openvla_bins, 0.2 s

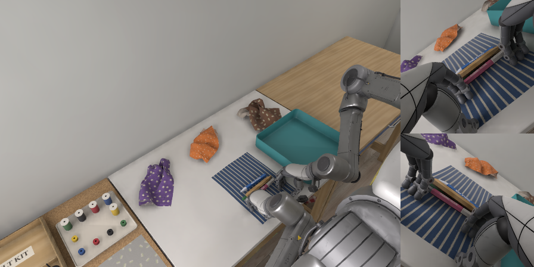R 335 216 1139, -2 75 66, -69 -49 53, 36, tips 14 25 134, 25 77 135, 6 76 134, -11 78 131. L 227 282 1079, 12 67 73, 53 58 -62, 36, tips 14 -25 134, 25 -77 135, 7 -77 135, -11 -77 131. Base. Camera 1783, -5 -71 -70

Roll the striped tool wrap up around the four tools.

128 128 128 128 128 128 79 128 132 128 128 125 128 128 128 128 128 124 128 128 128 128 128 128 128 88 128 128 128 128 128 128 128 128 128 128 128 128 128 128 128
